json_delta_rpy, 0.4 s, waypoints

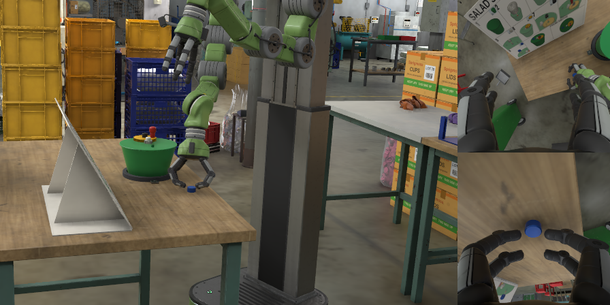R 521 188 14, 25 23 -94, -66 75 0, 32, tips 18 -25 130, 18 23 130, -18 24 129, -18 -24 129. L 631 248 370, 34 3 -94, -72 -63 -28, 126, tips 18 74 147, 18 -74 147, -18 -74 147, -18 74 147. Base. Camera 1699 1610 572, -66 -71 -23, -74 67 5

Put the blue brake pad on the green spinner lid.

{"right": {"position": {"x": -0.9, "y": -0.2, "z": -6.9}, "rotation": {"roll": -0.1, "pitch": -0.3, "yaw": -0.6}, "grip": 0.27, "thumb": {"thumb_x": 0.3, "thumb_y": 0.2, "thumb_z": 0.7}, "index": {"index_x": 0.0, "index_y": 2.0, "index_z": 1.6}, "middle": {"middle_x": 0.0, "middle_y": 1.9, "middle_z": 1.6}, "ring": {"ring_x": 0.0, "ring_y": -0.9, "ring_z": 1.8}}, "left": {"position": {"x": -0.3, "y": -1.1, "z": 0.7}, "rotation": {"roll": 0.0, "pitch": 0.0, "yaw": 0.1}}, "base": {"forward": 0.3, "left": -0.1, "turn_left": 0.0}}
